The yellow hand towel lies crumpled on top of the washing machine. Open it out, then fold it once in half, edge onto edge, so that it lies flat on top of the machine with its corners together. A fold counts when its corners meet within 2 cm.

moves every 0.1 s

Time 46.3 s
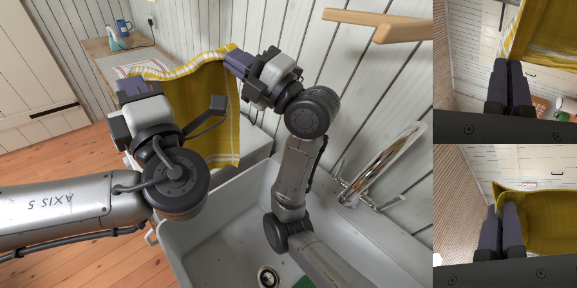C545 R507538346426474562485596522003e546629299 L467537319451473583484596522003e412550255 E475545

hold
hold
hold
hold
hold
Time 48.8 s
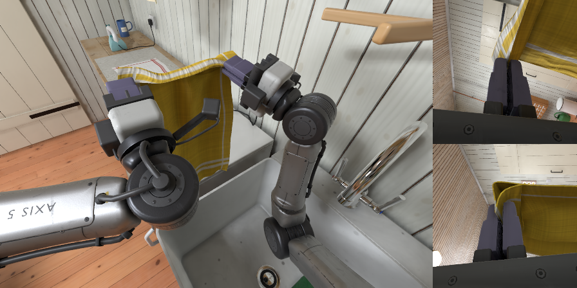C545 R506541345425474561484596522003e547632297 L464537317452473583484596522003e409550253 E475545

hold
hold
hold
hold
hold
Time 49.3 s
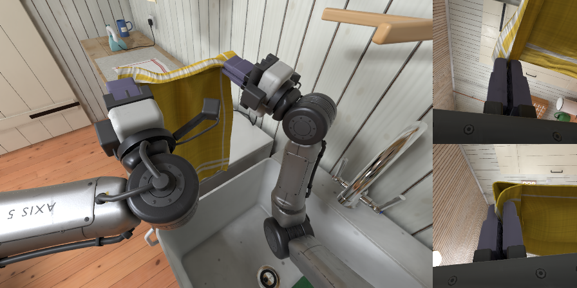C545 R506541345425474561484596522003e547632297 L464537317452473583484596522003e409550253 E475545

hold
hold
hold
hold
hold
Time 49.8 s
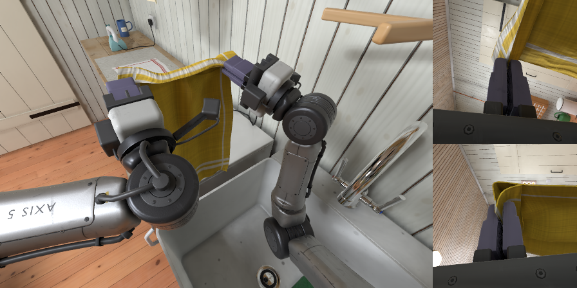C545 R506541345425474561484596522003e547632297 L464537317452473583484596522003e409550253 E475545

hold
hold
hold
R500508503 L498507502
R498517504 L498516504
R498529504 L498529505
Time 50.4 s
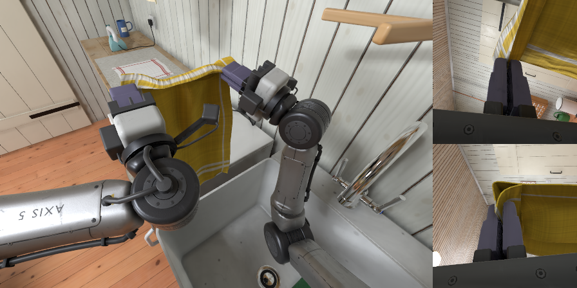C545 R505545346426473561484596523003e547635295 L464541318452472583484596523003e409552253 E475545

R498537503 L498537504e499518504
R499541503 L498541502e500520504
R497538504 L497539504e498521503
R488530518499500499500 L488531517498500499500e495519500
R478521533497500498500 L478521533497500497500e492514497
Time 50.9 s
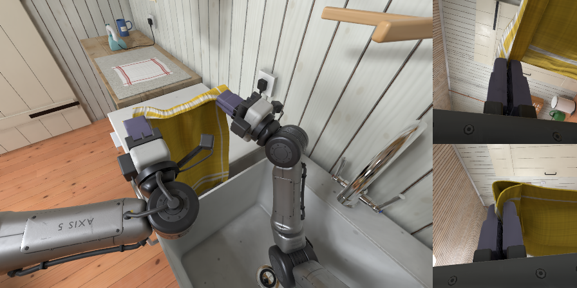C545 R502563351426475562485597522003e550646285 L461559323451474583485597521003e408562255 E475545

R470512544495500497500 L469512544495500496500e491509495
R468508547493500495500 L467508547493500495500e493507496
R468512547489500493500 L467511547489500493500e496507498
R469517546486501491500 L468518545487500491500e499506500
R470524544485501490500 L469525543486500490500
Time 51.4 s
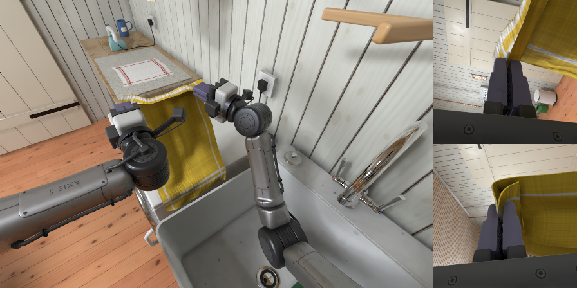C545 R486571375424494564496600505003e543635293 L444567346449494586497600505003e406566254 E475545

R472529541486501489500 L471529541485500490500
R474534539487500490500 L473533539486500490500
R476538537487500491500 L475537537488500491500
R477541534488500492500 L477541534489500492500
R481543529489501493500 L480543528489501493500e513514509
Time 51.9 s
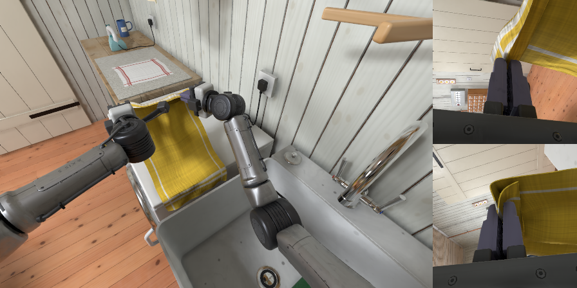C545 R472589393424520562512598483003e537623301 L431586365450521584512598483003e410574257 E475545

R490543516488501491500 L489545514488501491500e508513505
R500543502486501489500 L500545500486500490500e505512503
R508541491484500489500 L509545488484500489500
R513542485484500489500 L514544481483500489500
R518538477485500490500 L518541473485500489500
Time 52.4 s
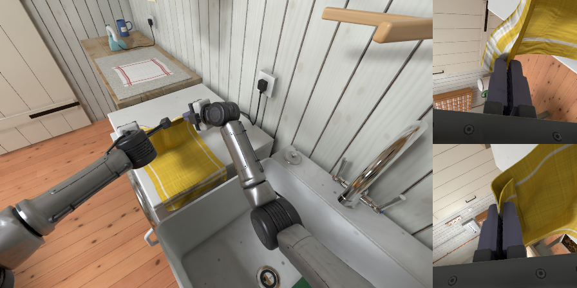C545 R474611392431548554528587459003e538623301 L434608362457550575528587459003e412581258 E475545

R522536470486500490500 L523540467487500491500
R525535465487500491500 L526539462487500491500
R526534464487500491500 L527538461487500491500e494514494
R526533465488500491500 L527536462487500492500
R525531467488500492500 L527535463488499492500
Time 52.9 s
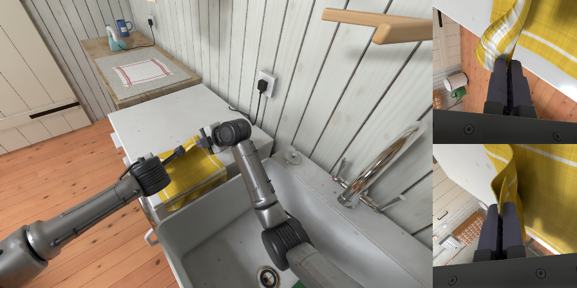C545 R485627376439567543539572443003e546637293 L446626345465569563539572443003e409589254 E475545

R524527468490500493500 L525529465490499493500
R522522470492500494500 L522523468492500495500
R520517472494500495500 L520518470494500496500
R519514473495500497500 L519515472495500497500
R517511477496500498500 L517511476496500497500e500507498
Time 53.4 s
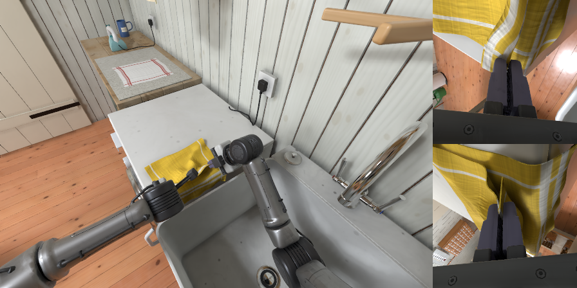C545 R497639359446577532546560434003e553646284 L458639328472580553546560434003e408597252 E475545

R514508482497500498500 L513508482497500498500e500503499
R508504491 L506504491
L502501497499500500500
L500500500
hold
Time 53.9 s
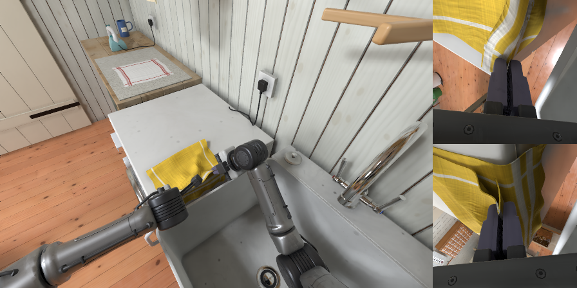C545 R500640356447579531546558433003e556649281 L461640324473582551547558433003e408598252 E475545

R500499500
R501499499
R503499497
R505500494e507503498 L499500500
R507500492
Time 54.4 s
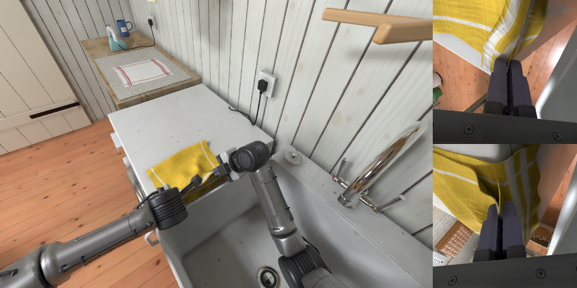C545 R501640354447579531547558433003e557650280 L461640324473582551546558433003e408598252 E475545

R507500492
hold
hold
hold
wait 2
R500500500500500499523 L499500499500500500524
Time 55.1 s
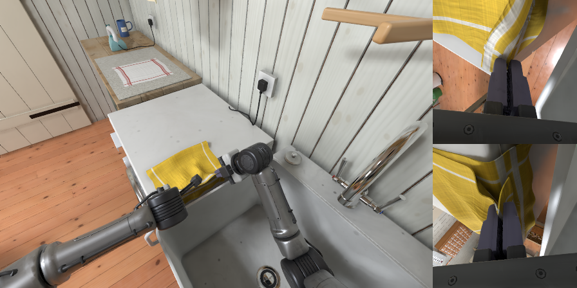C545 R503640352447579531546558433003e559651279 L461640324473582551546558433003e408598252 E475545

hold
hold
R501500500 L500500500
hold
hold
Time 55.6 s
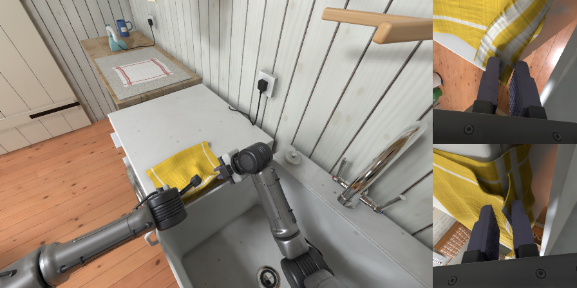C545 R503640352447579531547557433022e559651279 L461640324473581551546558433020e408598251 E475545

hold
hold
R500499500500500500513 L500499500499500500512
R500495500498500499500 L500495500498500499500
R500489500497501498537 L500489500497500498527
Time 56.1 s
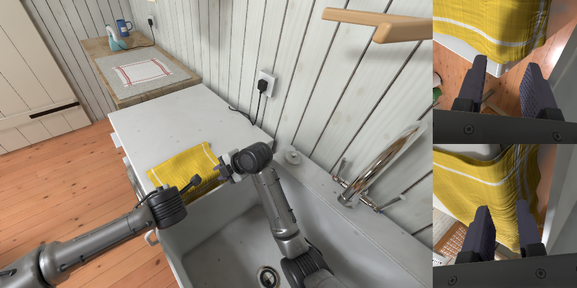C545 R503639352448580530547556432026e559650280 L461640324473582550547557432039e408598252 E475545

R496481503499502496500 L499480505497499498500
R491475507501503495540 L497474510497499500523
R489478509502503496535 L497478512498499502500
R490485508503503497500 L497486511500499502500
R494494504 L499494506
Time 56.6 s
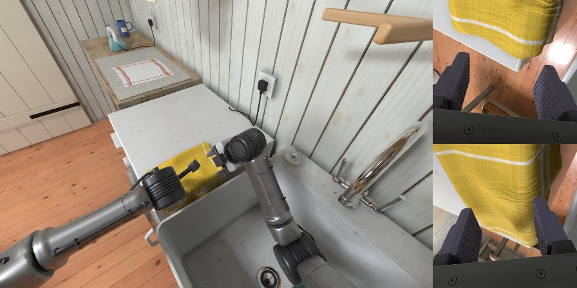C545 R499630355455583533548554431062e554644287 L460630328472584547548554431071e409592254 E475545

hold
hold
L500500501
R499500500
hold
